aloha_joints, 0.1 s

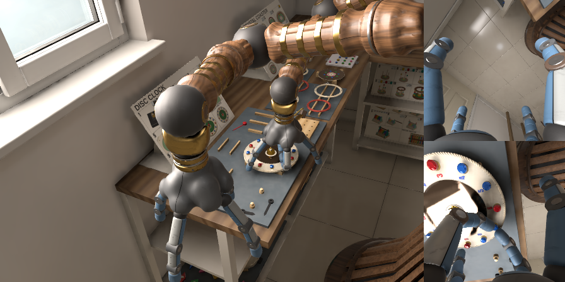R joints 25 64 -113 110 57 -80 -27, 471 27 43, 0 0 -100, -50 87 0, 7, tips 0 -13 163, 117 0 177, 0 14 163, -116 0 177. L joints -18 74 88 124 -77 -101 -14, 445 550 290, 0 0 -100, 0 -100 0, 195, tips 0 110 179, 110 0 179, 0 -110 179, -110 0 179. Torso joints 435. Camera 141 940 867, 45 -67 -59, -87 -48 -11
[-0.321, 1.285, 1.538, 2.163, -1.347, -1.755, -0.245, 1.00, 0.000, 0.110, 0.179, 0.110, 0.000, 0.179, 0.000, -0.110, 0.179, -0.110, 0.000, 0.179, 0.445, 1.117, -1.972, 1.925, 0.990, -1.394, -0.464, 0.04, 0.000, -0.013, 0.163, 0.117, 0.000, 0.177, 0.000, 0.014, 0.163, -0.116, 0.000, 0.177, 0.435]

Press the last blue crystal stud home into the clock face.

[-0.321, 1.286, 1.536, 2.163, -1.349, -1.756, -0.245, 1.00, 0.000, 0.110, 0.179, 0.110, 0.000, 0.179, 0.000, -0.110, 0.179, -0.110, 0.000, 0.179, 0.445, 1.117, -1.973, 1.925, 0.990, -1.395, -0.464, 0.00, 0.000, -0.011, 0.162, 0.117, 0.000, 0.177, 0.000, 0.011, 0.161, -0.116, 0.000, 0.177, 0.434]
